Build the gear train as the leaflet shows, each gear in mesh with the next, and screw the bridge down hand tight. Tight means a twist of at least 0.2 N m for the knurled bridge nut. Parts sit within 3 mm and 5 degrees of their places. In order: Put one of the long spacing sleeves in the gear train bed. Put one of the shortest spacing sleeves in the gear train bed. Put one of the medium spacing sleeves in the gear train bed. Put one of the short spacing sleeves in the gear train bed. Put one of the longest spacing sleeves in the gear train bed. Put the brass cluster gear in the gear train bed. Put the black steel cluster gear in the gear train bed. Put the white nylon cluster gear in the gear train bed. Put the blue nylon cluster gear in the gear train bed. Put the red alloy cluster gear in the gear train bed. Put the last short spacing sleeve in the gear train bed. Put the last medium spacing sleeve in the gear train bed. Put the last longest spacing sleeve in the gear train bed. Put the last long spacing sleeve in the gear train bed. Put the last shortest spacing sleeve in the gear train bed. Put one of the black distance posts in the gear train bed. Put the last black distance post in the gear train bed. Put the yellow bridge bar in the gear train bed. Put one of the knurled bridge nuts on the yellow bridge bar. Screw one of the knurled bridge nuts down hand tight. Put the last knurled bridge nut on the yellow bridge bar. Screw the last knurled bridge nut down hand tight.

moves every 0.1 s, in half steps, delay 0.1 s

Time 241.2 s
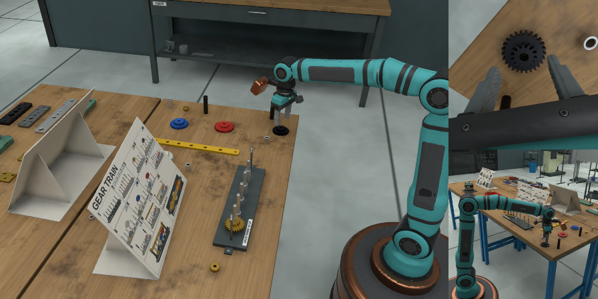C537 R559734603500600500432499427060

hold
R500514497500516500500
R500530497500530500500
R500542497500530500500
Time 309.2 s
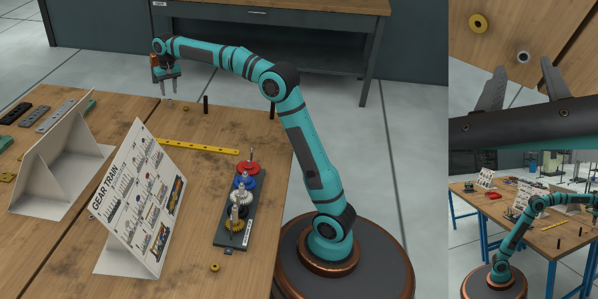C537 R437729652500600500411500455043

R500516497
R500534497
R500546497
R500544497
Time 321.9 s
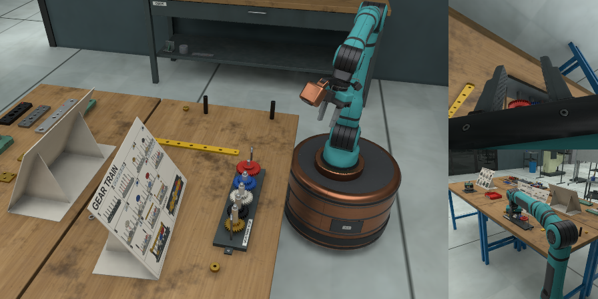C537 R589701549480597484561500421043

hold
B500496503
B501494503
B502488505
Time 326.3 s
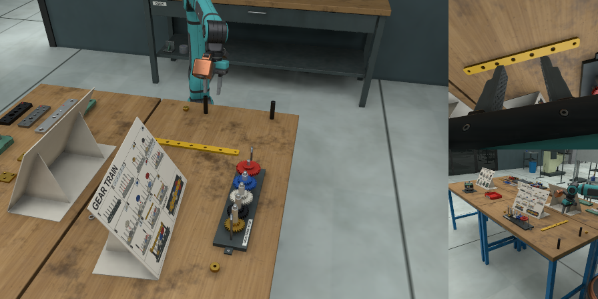C537 R487701602493597476596500471043

hold
R476496474497500500500
R448496444496500501500
R413494412494500503500
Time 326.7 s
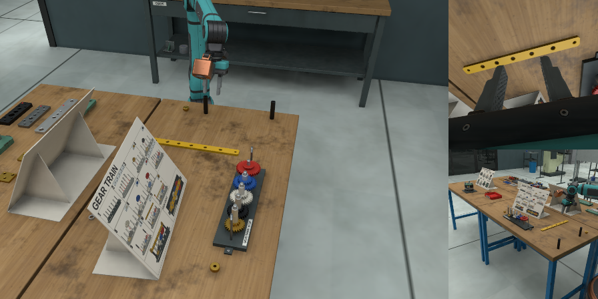C537 R484700599493596474596500471043

R392492398491500502500
R377488393490500504500
R370490397487500504500
R365494398486500505500
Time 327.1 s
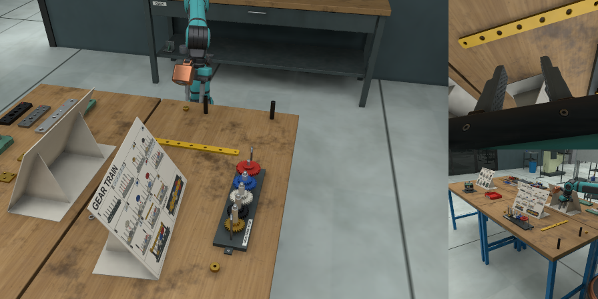C537 R465699581492595470596500471043

R364498403486500505500
R365504401486498505500
R365512398486498505500
R368518396484498506500
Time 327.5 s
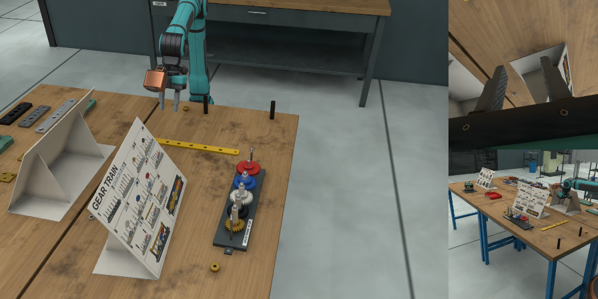C537 R442700563490592463596499472043

R371524393484500506500
R377530390484500506500
R384534386483500505500
R390540381483500505500
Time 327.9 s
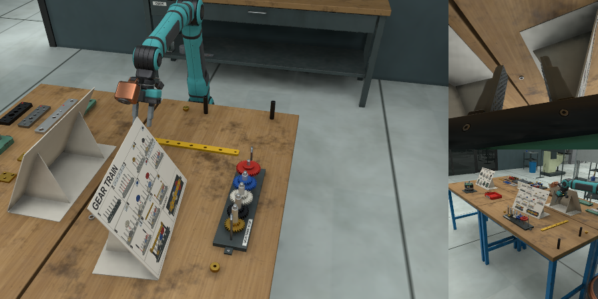C537 R421705544488589455596500473043

R397544377483500505500
R403550374484500506500
R410552370484500506500
R420556367486500505500
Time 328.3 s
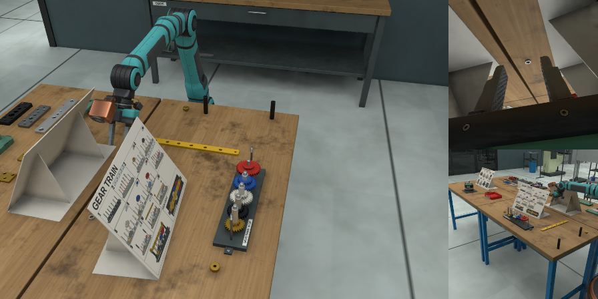C537 R404714523485584448596500473043

R429558364486500505500
R439564360486498505500
R449564359486498505500
R462564361487498504500
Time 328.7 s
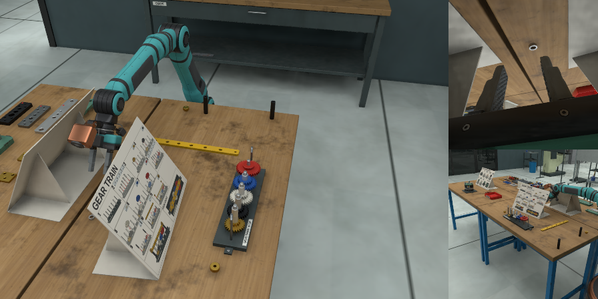C537 R392724499484580442596500474043

R474560369489500502500
R486550390
R495538415493500501500
R501520450
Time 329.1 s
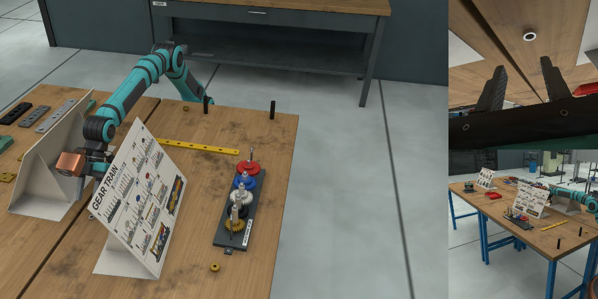C537 R388734479483577438596500474043

R501508477496500501500
hold
hold
hold
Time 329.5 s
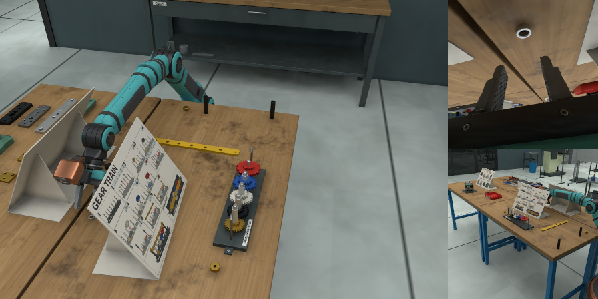C537 R388735476483576437596500474043

R511510506
R521520511
R521530511
R512530508
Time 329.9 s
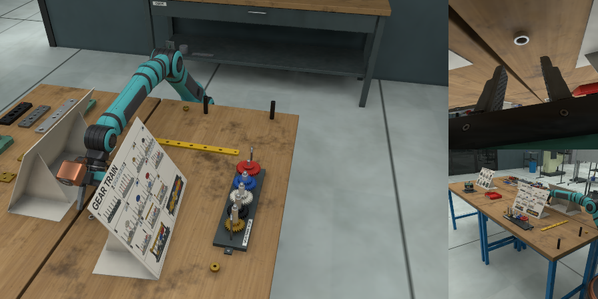C537 R391739477483576437596500474043

R504526504
R503522503
R501520501
R501520501
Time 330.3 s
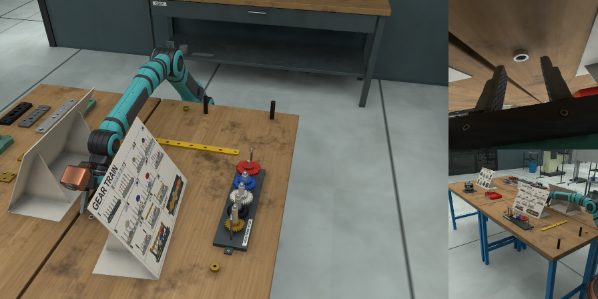C537 R391743477483575437596500474043

R500516503
hold
hold
R501498501500500500468
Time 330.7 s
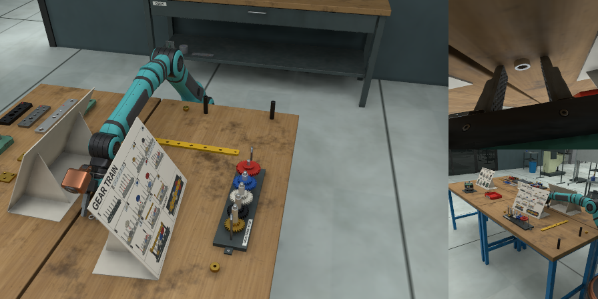C537 R391746478483576437596500474043

hold
hold
hold
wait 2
R500464500500500500490
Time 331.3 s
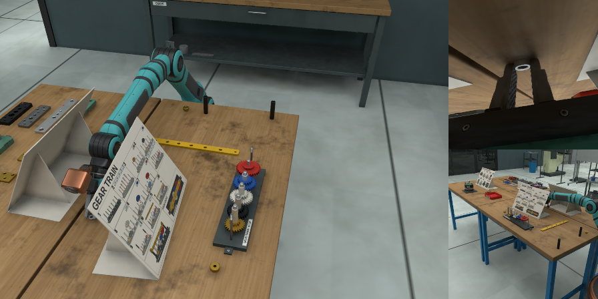C537 R391746478483576437596500474019

R501426501
R503378503
R507350507500498500500
R514336509
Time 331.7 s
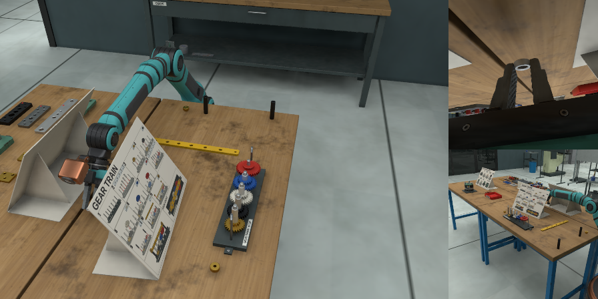C537 R391730478483576437597500474019

R521334511500496500500
R531336515
R539338519499496501500
R553342525
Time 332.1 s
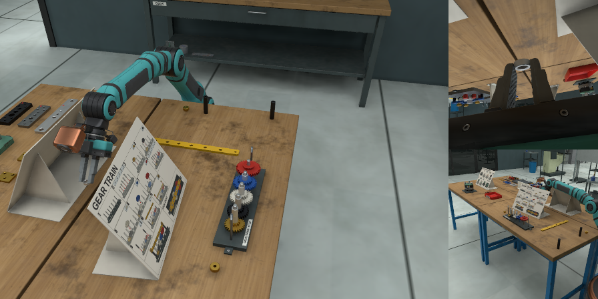C537 R396702480484576437597500476019

R567348528499496501500
R588364536
R607382540500496500500
R631410545500496500500
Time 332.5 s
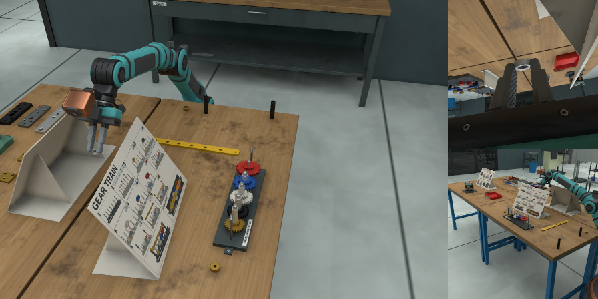C537 R409678485485575436597500478018

R644436547500496500500
R655468547499496499500
R658492547499496499500
R658516545
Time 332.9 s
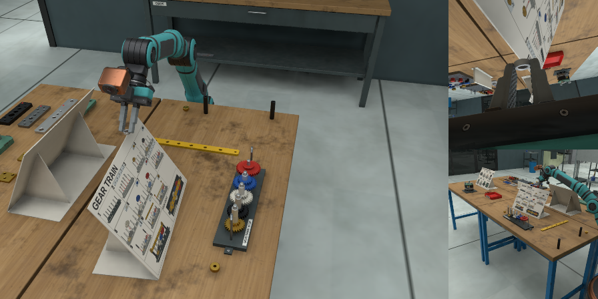C537 R435671493486575436598500480018

R657530543501496499500
R654544543501496499500
R651552543501494499500
R650558544
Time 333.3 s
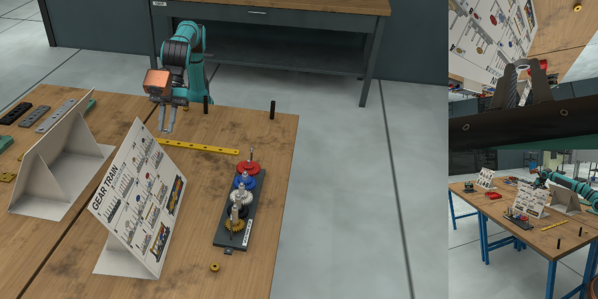C537 R461678499488575435598500482018

R648562543500496500500
R645568543500496500500
R643570542
R640572545501496499500
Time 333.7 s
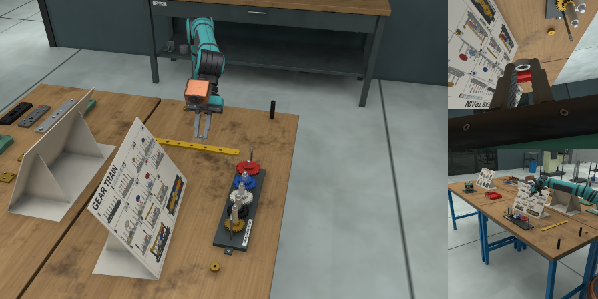C537 R487689506489575435599501484018

R638570547
R632570549501496499500
R624566549
R603552544
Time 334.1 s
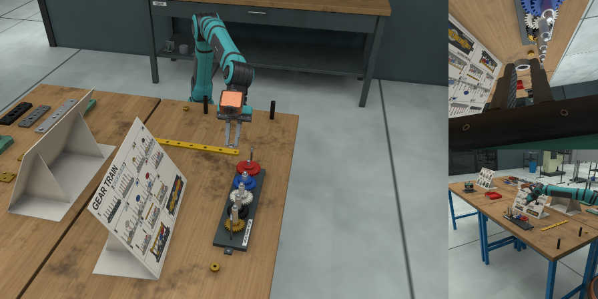C537 R510702514490575435599501485018

R578538537
R544520524
R519508512
hold
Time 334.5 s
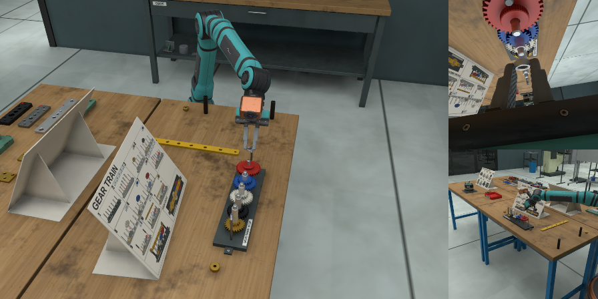C537 R520707519490576435599500486018

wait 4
R497496503
hold
hold
R494510503
R493526504
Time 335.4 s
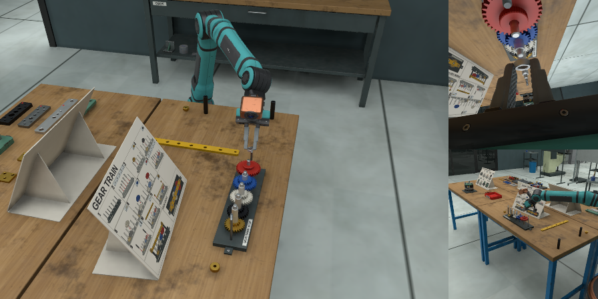C537 R520707518491576435599500486018

R493538504
R496540501
R497532503500498500500
R499524501
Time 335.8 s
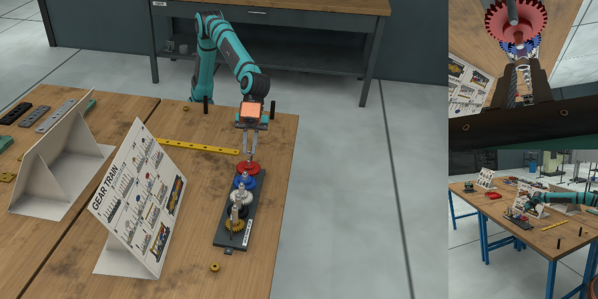C537 R519714519491576435599500486018

R498516504
R500512503
R499516501
R499518501
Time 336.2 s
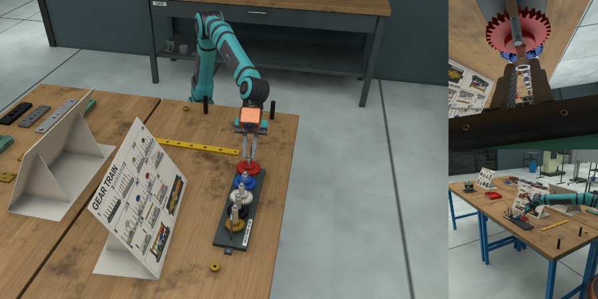C537 R519717519491576435599500487018

R497522503
R498524504500500500515
R498514504
hold
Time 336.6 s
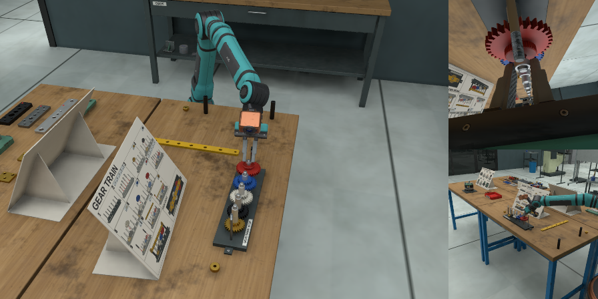C537 R519721518491575435599500487033

hold
hold
hold
R498470507501502499500
R502444517503504500500
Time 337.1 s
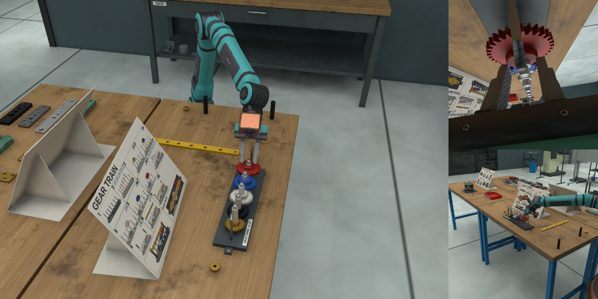C537 R519721519491576435599500486034

R511426553507512499500
R523432596514520498510
R534446632520528495500
R538456650524532494500
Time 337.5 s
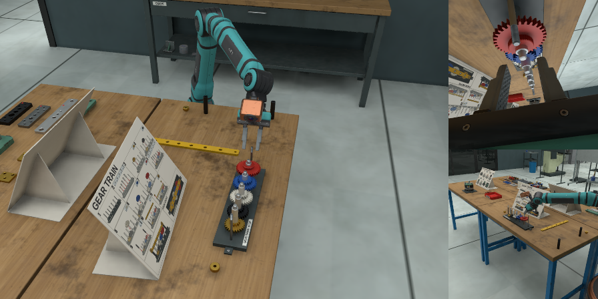C537 R523710531486580441597500477044

R539472657527538491500
R540482662530542488500
R541494666530544486500
R544504666532546484500
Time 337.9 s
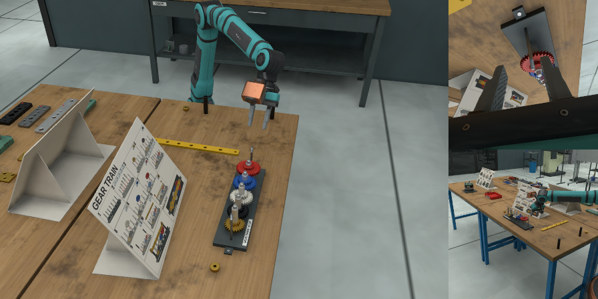C537 R530707558480589459589499455044

R544512666532546481500
R546520665531546480500
R547526663528546477500
R547530663526544476500
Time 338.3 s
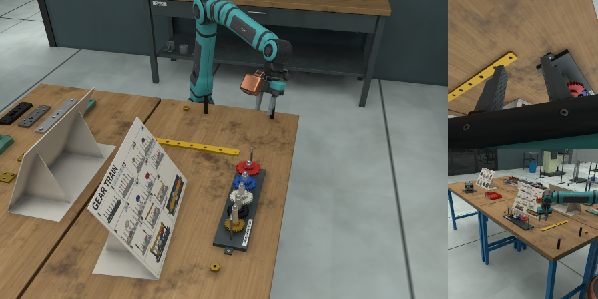C537 R538710585482596479574499433044

R549532662524542475500
R549532659522540477500
R548530652518536478500
R543524640515530481500
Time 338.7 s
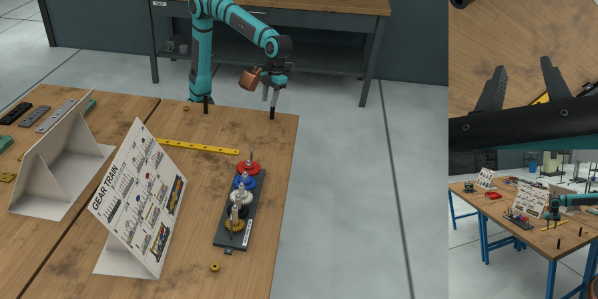C537 R546716612492600494555499417044

R535514617512522483500
R525506592509516489500
R516502556
R506500527503504497500
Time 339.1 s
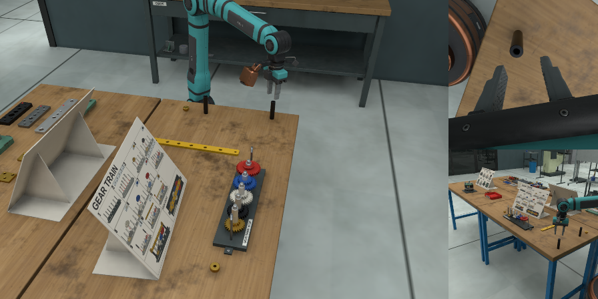C537 R551718629499600499546500411044

hold
hold
R501514501
R503530500
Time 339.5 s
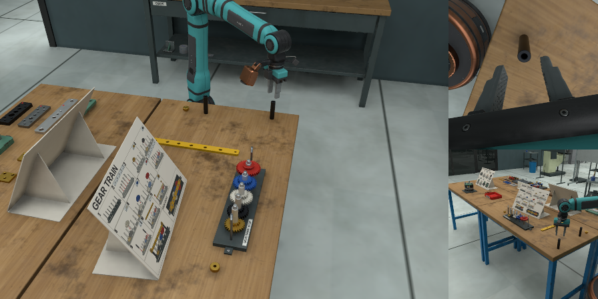C537 R551718630500600500545500411044

R503542500
R500540500
R499540501
R499542501
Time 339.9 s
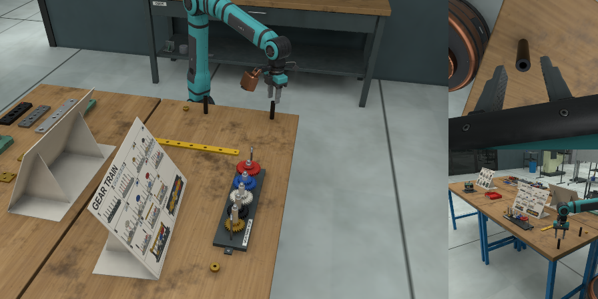C537 R552726629500600500546500411044

R498540504
R498534504
R498520504
R499508501
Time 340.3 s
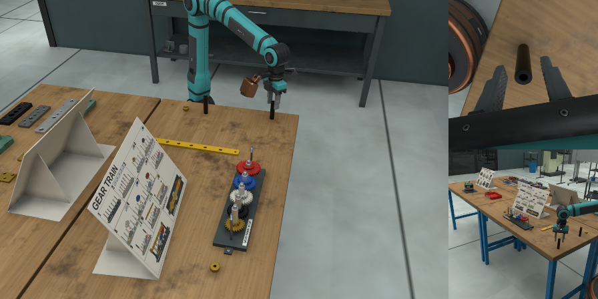C537 R552732630500600500545500411044

hold
R499496501499500499468
hold
hold
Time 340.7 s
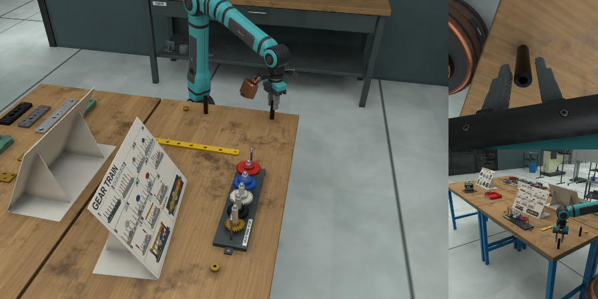C537 R552732629500600500545500411018

hold
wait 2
R507468490500498500490
R521440475500496500500
R545412448500492500500
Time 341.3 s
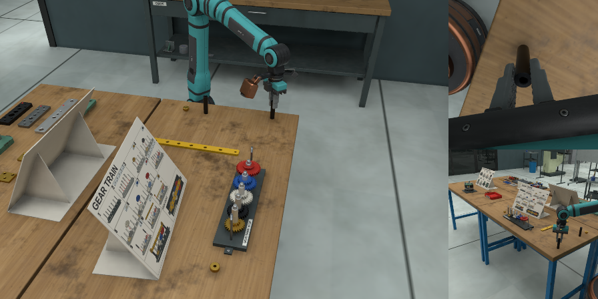C537 R553729628500600500546499411018

R565402423500488500500
R580402404501484499500
R589406396501480499500
R591410392500480500500
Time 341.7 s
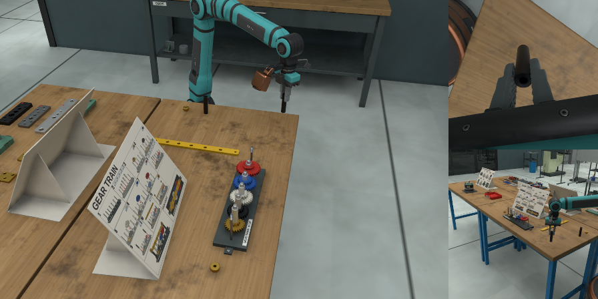C537 R565713613500600501554500416018

R591412392499480499500
R588418395499482499500
R580424401499482499500
R566436418499486499500
